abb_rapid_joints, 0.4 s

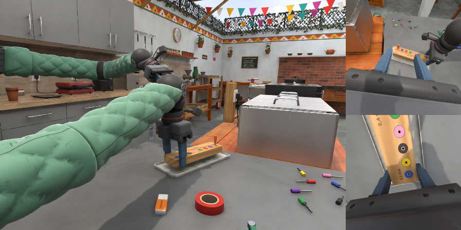R joints 59 46 -58 106 -111 97 23, 779 -241 84, 10 5 -99, 47 -88 0, 56. L joints 84 39 -82 112 -120 40 -152, 822 -48 290, 54 -69 -49, -81 -59 -6, 50. Torso joints 636. Camera 627 -853 335, 22 96 -18, 97 -22 2
T_ROB_R: MoveAbsJ [58.6,46.5,-57.9,106.4,-111.3,97.0,23.4], vmax, fine, tool0;
T_ROB_R: g_MoveTo 55.6;
T_ROB_L: MoveAbsJ [84.3,39.4,-81.6,111.9,-120.5,40.0,-151.8], vmax, fine, tool0;
T_ROB_L: g_MoveTo 50.4;
Set_torso [635.7];

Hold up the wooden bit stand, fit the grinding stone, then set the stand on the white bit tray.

T_ROB_R: MoveAbsJ [57.8,46.4,-58.6,106.3,-112.5,96.2,23.3], vmax, fine, tool0;
T_ROB_R: g_MoveTo 45.6;
